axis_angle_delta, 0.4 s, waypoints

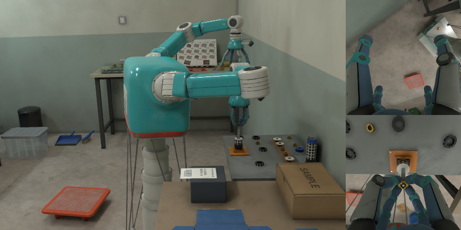R 319 -226 127, -1 0 -100, -85 -52 1, 13, tips 0 -13 122, 13 0 122, 0 13 122, -14 0 122. L 489 275 295, 0 0 -100, 0 -100 0, 126, tips 0 73 123, 73 0 123, 0 -73 123, -73 0 123. Base. Camera -206 -1588 583, 18 95 -28, 98 -19 -4

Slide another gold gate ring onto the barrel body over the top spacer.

right position: 0.0 0.1 -1.9; rotation: 0.14 -0.90 0.42 0.1; gripper: 0.0; thumb: 0.0 0.6 -0.3; index: -1.1 0.0 -0.5; middle: 0.0 -1.2 -0.6; ring: 1.0 -0.1 -0.5
left position: 0.0 0.0 0.0
base: 0.0 0.0 0.0
